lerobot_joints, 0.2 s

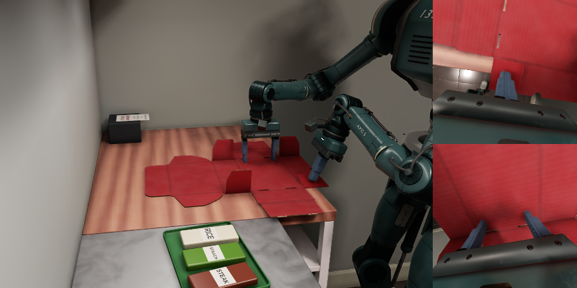R joints 40 26 -50 89 45 -98 -55, 469 -158 15, 0 -1 -100, 99 14 0, 80. L joints 27 12 -70 113 10 -105 77, 339 3 22, 36 3 -93, 9 -100 1, 0. Torso joints 491. Base. Camera 655 1067 508, -4 -94 -34, -100 4 0
{"right_j1.pos": 39.7, "right_j2.pos": 25.9, "right_j3.pos": -49.9, "right_j4.pos": 88.6, "right_j5.pos": 45.1, "right_j6.pos": -98.2, "right_j7.pos": -54.7, "right_grip.pos": 73, "left_j1.pos": 26.9, "left_j2.pos": 12.4, "left_j3.pos": -69.5, "left_j4.pos": 112.8, "left_j5.pos": 9.6, "left_j6.pos": -104.7, "left_j7.pos": 76.9, "left_grip.pos": 0, "t1.pos": 491.1, "forward.pos": 0.0, "left.pos": 0.0, "turn_left.pos": 0.0}

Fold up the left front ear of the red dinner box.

{"right_j1.pos": 38.9, "right_j2.pos": 25.6, "right_j3.pos": -50.3, "right_j4.pos": 87.4, "right_j5.pos": 44.8, "right_j6.pos": -97.2, "right_j7.pos": -54.6, "right_grip.pos": 73, "left_j1.pos": 26.9, "left_j2.pos": 12.8, "left_j3.pos": -68.7, "left_j4.pos": 114.3, "left_j5.pos": 10.4, "left_j6.pos": -105.8, "left_j7.pos": 77.0, "left_grip.pos": 0, "t1.pos": 490.0, "forward.pos": 0.1, "left.pos": -0.2, "turn_left.pos": 0.0}
